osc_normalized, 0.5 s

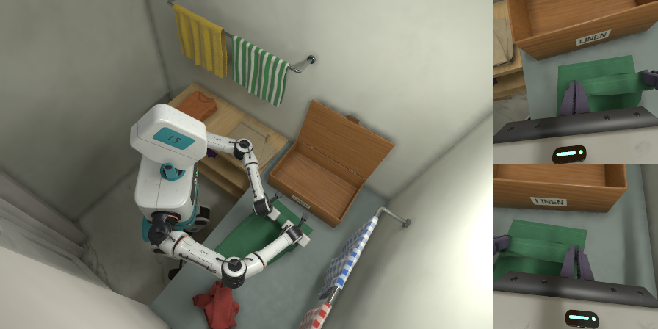R 644 -132 908, 32 33 -89, 72 -69 0, 7. L 517 -13 906, 31 34 -89, 73 -69 -1, 4. Base. Camera 319 -586 2303, 4 51 -86, 100 0 5

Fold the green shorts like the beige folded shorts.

[-0.251, -0.253, 0.272, -0.283, 0.260, -0.008, 0.96, -0.242, -0.267, 0.276, -0.285, 0.253, -0.006, 1.00, 0.000, 0.000, 0.000]
